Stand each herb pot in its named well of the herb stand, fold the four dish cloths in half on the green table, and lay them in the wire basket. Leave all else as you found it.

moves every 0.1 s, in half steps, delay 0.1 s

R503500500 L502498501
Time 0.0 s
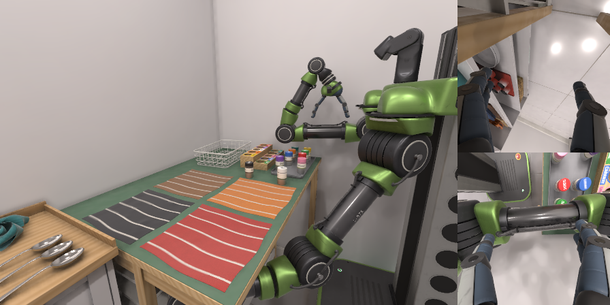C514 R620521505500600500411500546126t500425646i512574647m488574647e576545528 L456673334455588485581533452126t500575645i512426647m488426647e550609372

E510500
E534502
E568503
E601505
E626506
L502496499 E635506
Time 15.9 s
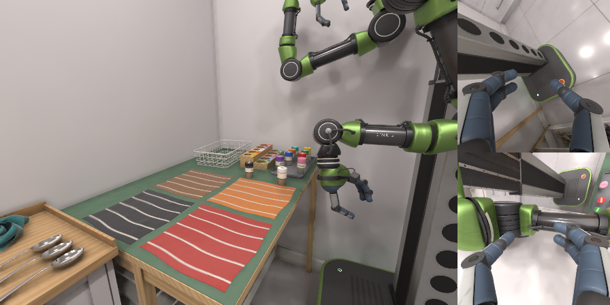C514 R617416502551578464425561525063t500460646i512539647m488539647e580469524 L592578390563577492425558467053t500535646i512466646m488466646e651520371

R486472492469498463500t500504500i500497500m500497500
R484472493469498463500t500497500i500501500m500501500
R484470493468500464500
R482468495468500464500i500503500m500503500
R479466497468502464500
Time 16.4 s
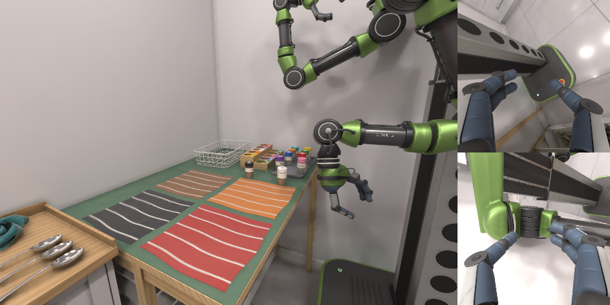C514 R614409500570551451444583507054t500464645i512535646m488535646e583479521 L592578390563577492425558467053t500535646i512466646m488466646e651520371

R476466496470502464500
R473464498470502464500
R468462499470504464500
R465460501469504463500
R462460503469506463500
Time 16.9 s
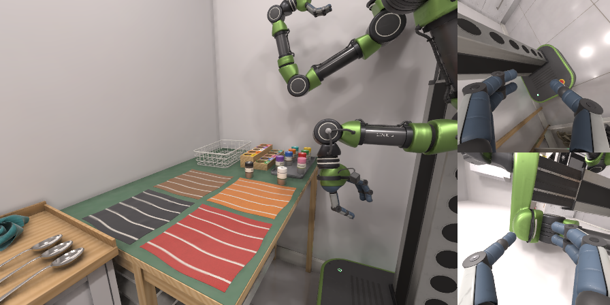C514 R609401500579519441468594488057t500462645i512537646m488537646e587487517 L592578390563577492425558467053t500535646i512466646m488466646e651520371

R460460504469506463500
R455462507471508462500
R450464508473508460500
R444464509473508460500
R442466509473508460500
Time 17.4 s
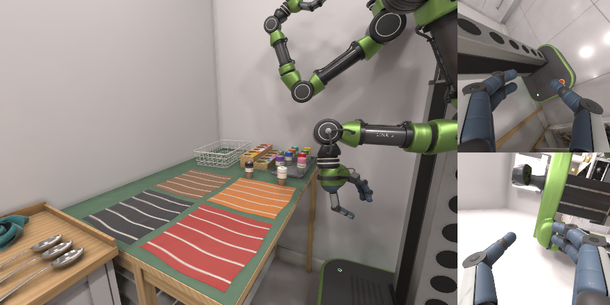C514 R599392501576484437493595468057t500462645i512537646m488537646e591494514 L592578390563577492425558467053t500535646i512466646m488466646e651520371

R438468511474510459500
R434472511474510459500
R430476513477512460500
R427480515477512460500
R422484516479512459500
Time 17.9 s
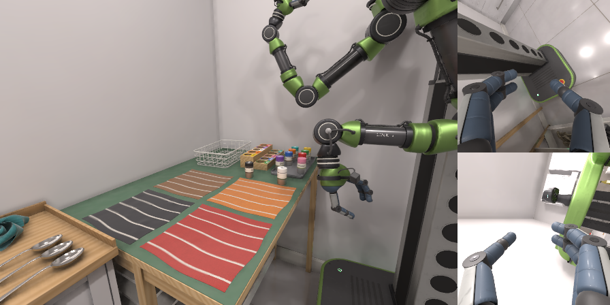C514 R585385503563452439517585451057t500462645i512537646m488537646e595500511 L592578390563577492425558467053t500535646i512466646m488466646e651520371

R421488517478512457500
R418492516479512456500
R420498515481512458500
R426502514484510463500
R436506512487510468500
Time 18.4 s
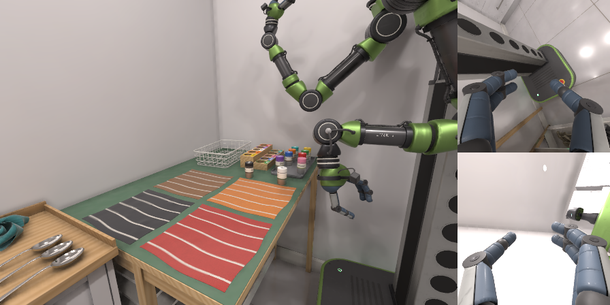C514 R567382507539427443536569437057t500462645i512537646m488537646e599505509 L592578390563577492425558467053t500535646i512466646m488466646e651520371

R451506509491508475500
R468504506494506483500
hold
hold
hold
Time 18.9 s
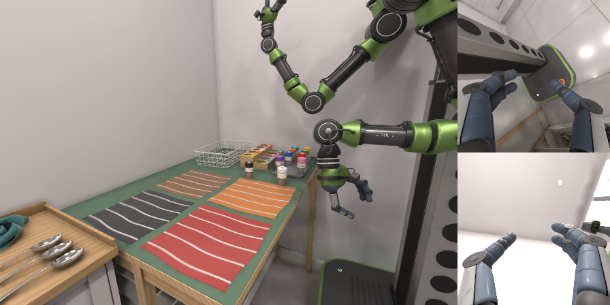C514 R556383509522418447543557430057t500462645i512537646m488537646e601507507 L592578390563577492425558467053t500535646i512466646m488466646e651520371

hold
hold
hold
R506498498
hold
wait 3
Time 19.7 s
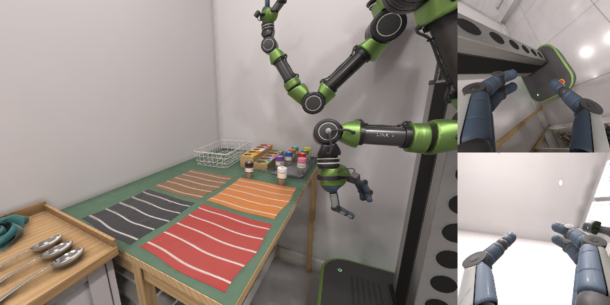C514 R556383509522418447543557430057t500462645i512537646m488537646e601507507 L592578390563577492425558467053t500535646i512466646m488466646e651520371

R502498499499500498500
R492502498498502494500
R475510497498508485500
R450520496496514474500
R426534495494522461500
R403554493494528449500
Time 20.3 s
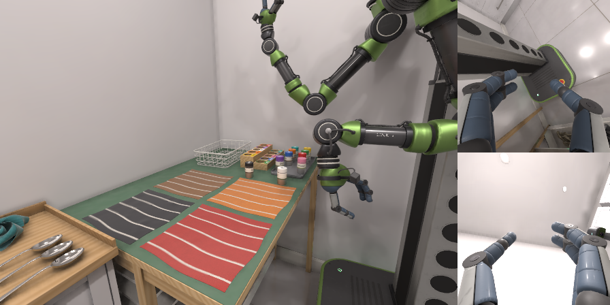C514 R550385509511415448545551427057t500462645i512537646m488537646e602508506 L592578390563577492425558467053t500535646i512466646m488466646e651520371

R384580493494534438500
R371608494495538425500
R366638497497540417500
R371670498502542409500
R383702498506542401500
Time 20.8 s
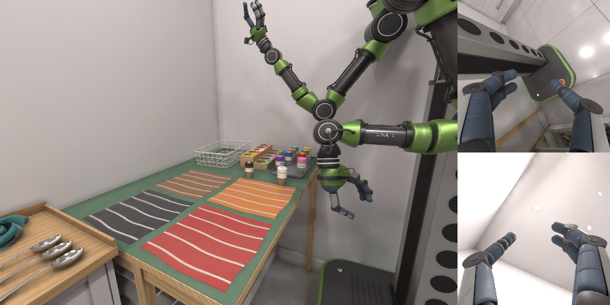C514 R523406508457422455544526414057t500462645i512537646m488537646e610516500 L592578390563577492425558467053t500535646i512466646m488466646e651520371

R405730499510540396500
R433748499514538394500
R468758501514532394500
R497758502507526399500
R521750499497518405500
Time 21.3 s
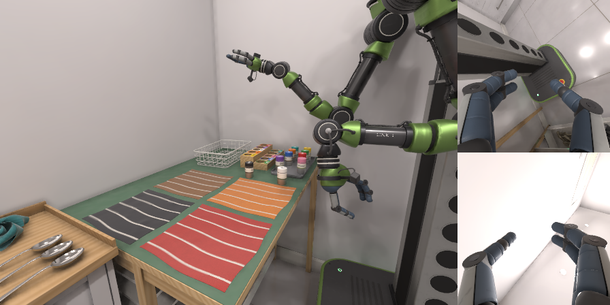C514 R505457509407478470529505405057t500462645i512537646m488537646e626524493 L592578390563577492425558467053t500535646i512466646m488466646e651520371

R538734497488516413500
R552708493485514424500
R560674493486512436500
R557638493489510448500
R548600493492508460500
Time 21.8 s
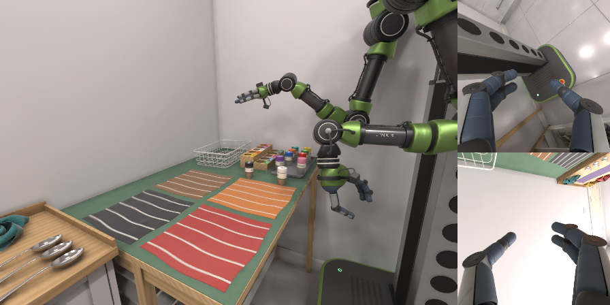C514 R514504508407531480516484403057t500462645i512537646m488537646e640529488 L592578390563577492425558467053t500535646i512466646m488466646e651520371

R535564495495506473500
hold
hold
hold
hold
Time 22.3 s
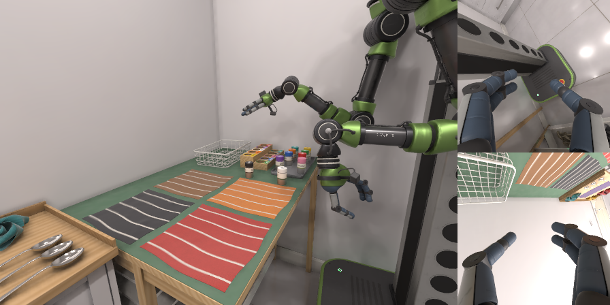C514 R520515507412544482510479403057t500462645i512537646m488537646e644530487 L592578390563577492425558467053t500535646i512466646m488466646e651520371

hold
hold
hold
R500498500
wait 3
R507500500501500497500
R510502501503498493500
R519506504507498489500
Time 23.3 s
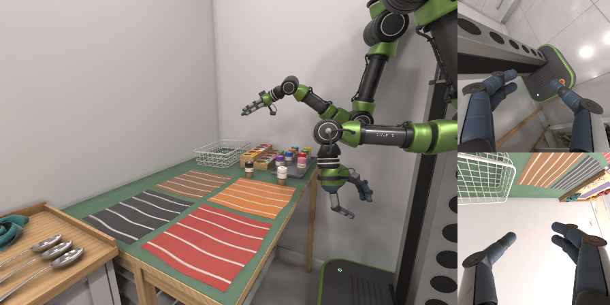C514 R520515507413545482509479403057t500462645i512537646m488537646e644530487 L592578390563577492425558467053t500535646i512466646m488466646e651520371

R528510506510496482500
R539514509513494475500
R546518509514492470500
R549520510516492466500
R551520510517492463500
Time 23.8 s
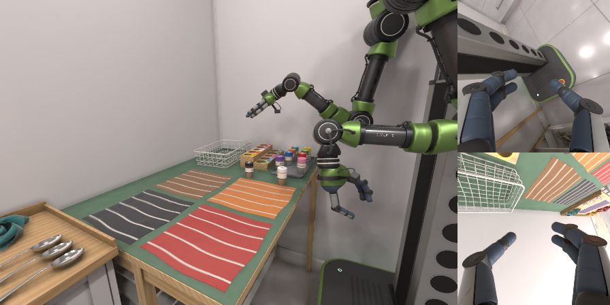C514 R526518509421559483511485402057t500462645i512537646m488537646e643529487 L592578390563577492425558467053t500535646i512466646m488466646e651520371

R551520510519492462500
R552520512519492462500
R551522510519492462500
R551522510519492462500
R551522510517492463500
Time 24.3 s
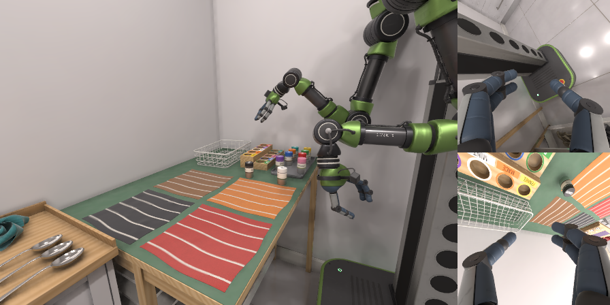C514 R537524512441580488514495401057t500462645i512537646m488537646e641529488 L592578390563577492425558467053t500535646i512466646m488466646e651520371

R552522512517494463500
R552524512517494463500
R551524510519492462500
R551524510519492462500
R549522510517492463500
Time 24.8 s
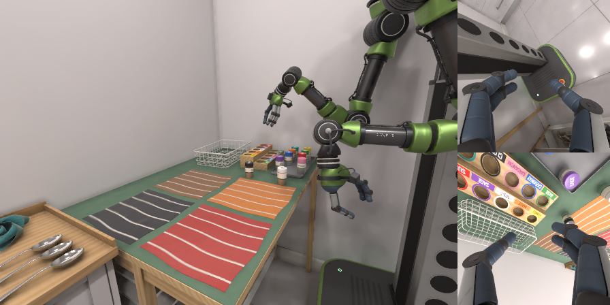C514 R549529514465594497519504402057t500462645i512537646m488537646e640529488 L592578390563577492425558467053t500535646i512466646m488466646e651520371

R543520508515494467500
R538516507513494473500
R529512505509496480500
R521508503506498487500
hold
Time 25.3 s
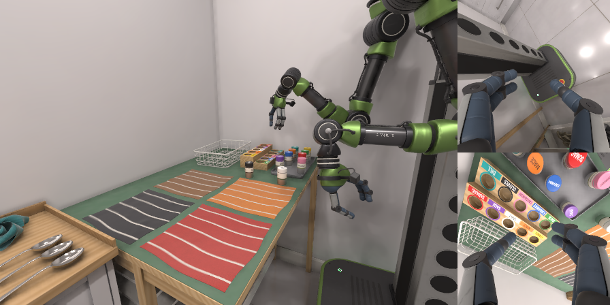C514 R557533516485599505525509403057t500462645i512537646m488537646e640529487 L592578390563577492425558467053t500535646i512466646m488466646e651520371

R504500500502500496500
hold
hold
hold
R508502497
R515506493499498498500
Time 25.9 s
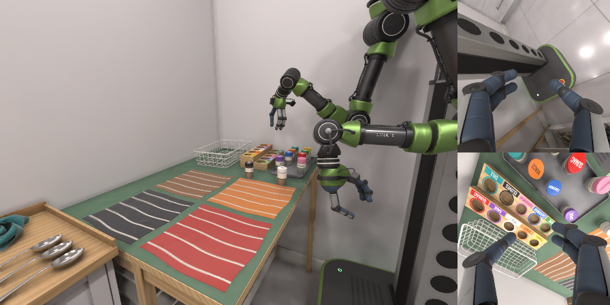C514 R558533516488599506525509404057t500462645i512537646m488537646e639529487 L592578390563577492425558467053t500535646i512466646m488466646e651520371

R527512483498498497500
R541518474497498495500
R556528462496496493500
R568534455495496492500
R575538450495494489500
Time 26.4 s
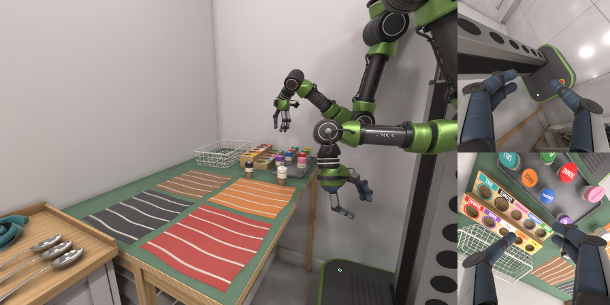C514 R564536513490599505526507404057t500462645i512537646m488537646e645530486 L592578390563577492425558467053t500535646i512466646m488466646e651520371

R577538449494496487500
R568534455495496489500
R559530463495496492500
R542520473496498493500
R529514482497498495500
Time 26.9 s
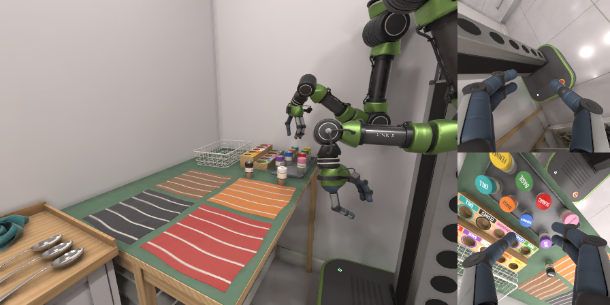C514 R578544503498600501530502405057t500462645i512537646m488537646e660531484 L592578390563577492425558467053t500535646i512466646m488466646e651520371

hold
hold
R502500499
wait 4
R500500500
hold
hold
R503504508t500502500i500499500m500499500
R506508517t500507500i500495500m500495500
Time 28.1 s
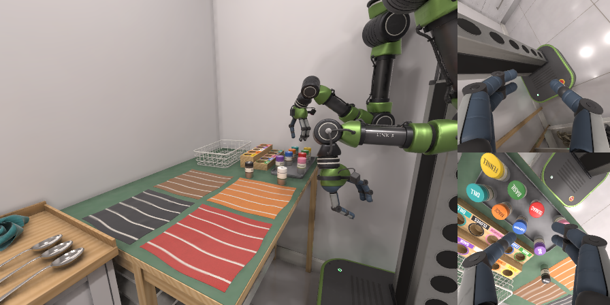C514 R582546500500600500531500405057t500462645i512537646m488537646e663531484 L592578390563577492425558467053t500535646i512466646m488466646e651520371

R512514537500502500500t500502500i500498500m500498500
R516520556t500508499i500493500m500493500
R520528580t500498500i500500501m500500501
R525536596500502500500i500501500m500501500
R527540606
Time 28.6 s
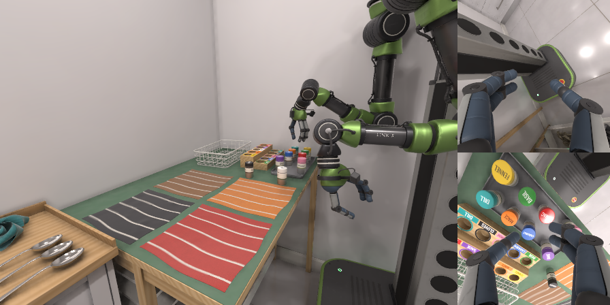C514 R584549509500600500530500405046t500469645i512532647m488532647e666531483 L592578390563577492425558467053t500535646i512466646m488466646e651520371

R528540608502504499500
R524536598503504501500
R521530582
R516522559
R511514540
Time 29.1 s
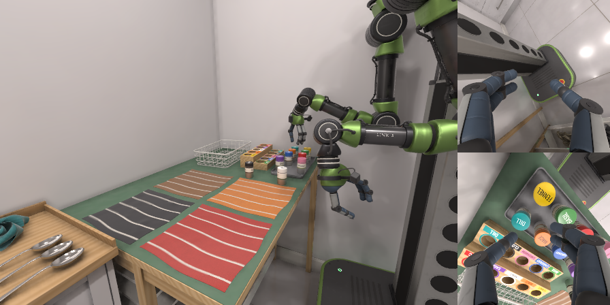C514 R589557530500600499528499404052t500465645i512534646m488534646e668530480 L592578390563577492425558467053t500535646i512466646m488466646e651520371

hold
R504502510
hold
hold
hold
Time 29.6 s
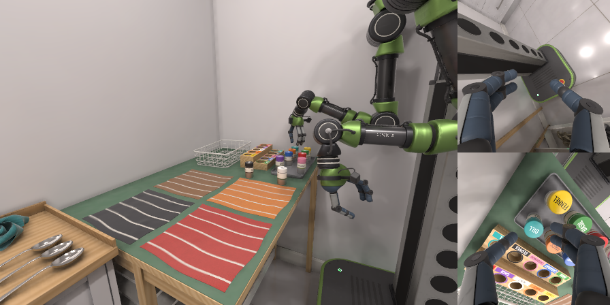C514 R590559535500600500528500404052t500465645i512534646m488534646e668530480 L592578390563577492425558467053t500535646i512466646m488466646e651520371

R500508500
R500518500
R500532500
R500540500
R498538501
R499532503
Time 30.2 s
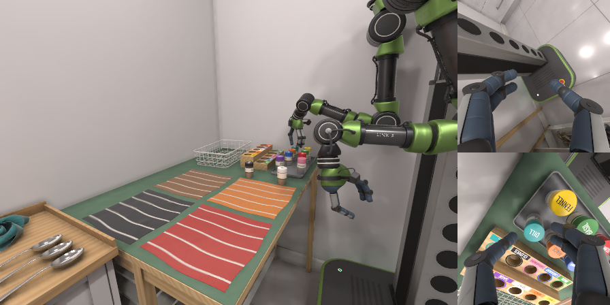C514 R590564535500600500528500404052t500465645i512534646m488534646e668530479 L592578390563577492425558467053t500535646i512466646m488466646e651520371

hold
R503510501
R502502499
hold
hold
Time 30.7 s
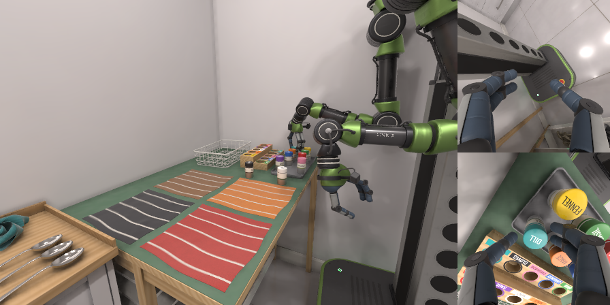C514 R590568536500600500528500404052t500465645i512534646m488534646e669530479 L592578390563577492425558467053t500535646i512466646m488466646e651520371

Rt500504500i500496500m500496500
Rt500505500i500495500m500495500
hold
Rt500505500i500495500m500495500
Rt500505500i500495500m500495500
Rt500505500i500495500m500495500
Rt500505500i500495500m500495500
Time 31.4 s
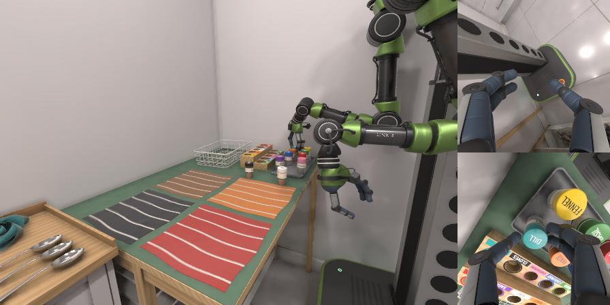C514 R590568536500600500528500404038t500472645i512527647m488527647e669530479 L592578390563577492425558467053t500535646i512466646m488466646e651520371

Rt500505500i500495500m500495500
Rt500499500i500495500m500499500
Rt500501500i500499500
Rt500505499i500497499m500496499
Rt500510497i500496498m500493498
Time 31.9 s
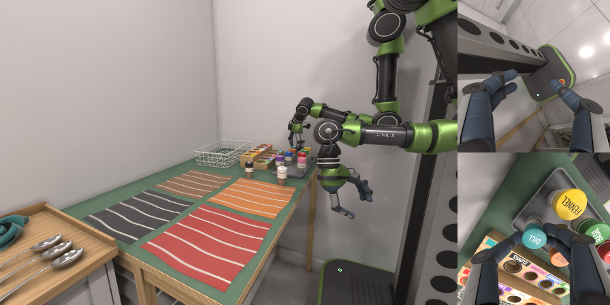C514 R590568536500600500528500404033t500474646i512523647m488525647e669530479 L592578390563577492425558467053t500535646i512466646m488466646e651520371

Rm500494498
Ri500494499m500493499
Rt500507498m500493498
Rm500492498
Ri500493498
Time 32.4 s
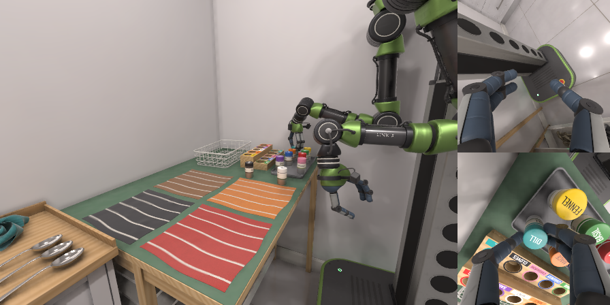C514 R590568536500600500528500404030t500477645i512523647m488525647e669530479 L592578390563577492425558467053t500535646i512466646m488466646e651520371

hold
Rt500508498
R500496500
R502488499
R502472499
R502454499
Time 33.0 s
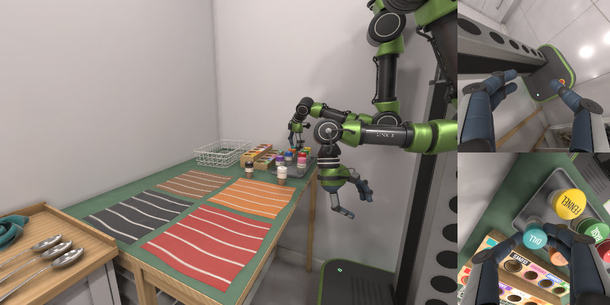C514 R590566536500600500528500404030t500476645i512523647m488524647e669530479 L592578390563577492425558467053t500535646i512466646m488466646e651520371

R498440501
R493430507
R481436519500504500500
R464450537500508500500
R446468553500512500500t500509498i500493498m500491498
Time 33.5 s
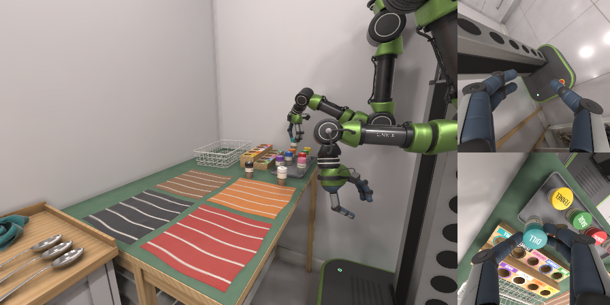C514 R587554538500600500526500403030t500476645i512523647m488524647e662531483 L592578390563577492425558467053t500535646i512466646m488466646e651520371

R435482565499514498500t500510497i500492497
R428492569500516500500
R429498571500516500500i500492498
R435502565500514500500
R443504555500512500500
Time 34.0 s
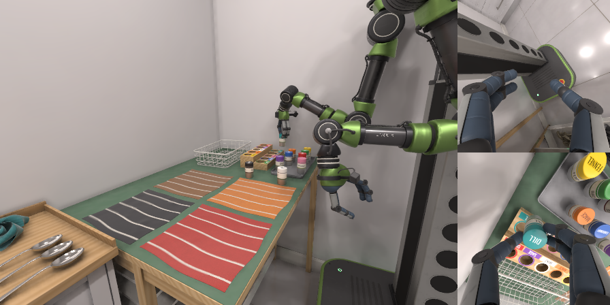C514 R573552552500600500516499401030t500476645i512523646m488524647e644529494 L592578390563577492425558467053t500535646i512466646m488466646e651520371

R459508540
R479514523501504502500
R494514509
R500510500
hold
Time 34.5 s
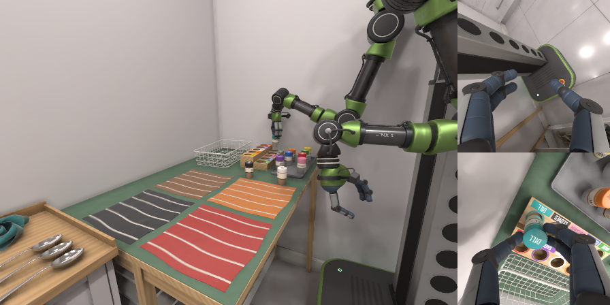C514 R567555558500600499512499401030t500476645i512523646m488524647e638528497 L592578390563577492425558467053t500535646i512466646m488466646e651520371

hold
hold
R502506499
R502512499
R503520498
R502522496
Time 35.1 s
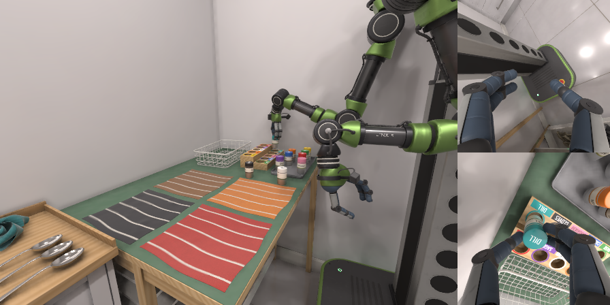C514 R567556558500600500512500401030t500476645i512523646m488524647e639528497 L592578390563577492425558467053t500535646i512466646m488466646e651520371

R502526496
R501526497
R502524499
R502524499
R502522499
